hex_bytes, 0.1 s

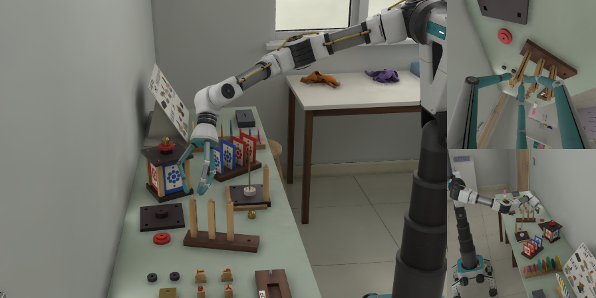R -96 714 1335, -13 74 -66, 98 0 -20, 25, tips 0 -31 200, 11 7 199, -11 6 200. Base. Camera 872, -1 40 92, 100 3 0

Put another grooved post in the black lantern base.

80580D85D800800800DAB800800800800800800800800800800800800
